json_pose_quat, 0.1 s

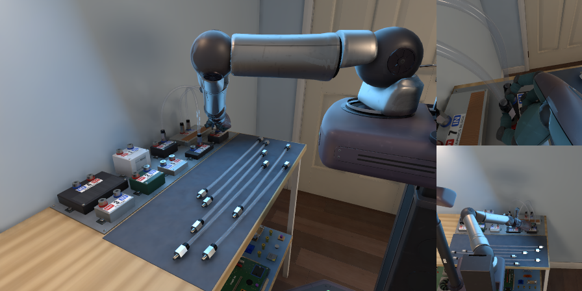R 641 -262 68, 68 -22 -70, -35 -94 -4, 6, tips 20 32 107, 24 59 109, 6 46 62, -10 43 56, -22 42 51. Base. Camera 85 650 451, 46 -79 -40, -87 -49 -3
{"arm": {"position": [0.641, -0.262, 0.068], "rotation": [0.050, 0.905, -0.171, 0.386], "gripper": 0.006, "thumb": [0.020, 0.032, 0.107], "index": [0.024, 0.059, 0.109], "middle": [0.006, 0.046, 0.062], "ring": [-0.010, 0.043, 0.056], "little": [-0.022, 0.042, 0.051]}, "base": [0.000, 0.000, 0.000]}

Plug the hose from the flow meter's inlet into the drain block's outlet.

{"arm": {"position": [0.641, -0.261, 0.062], "gripper": 0.000, "thumb": [0.022, 0.044, 0.100], "index": [0.021, 0.045, 0.100], "little": [-0.022, 0.042, 0.050]}}
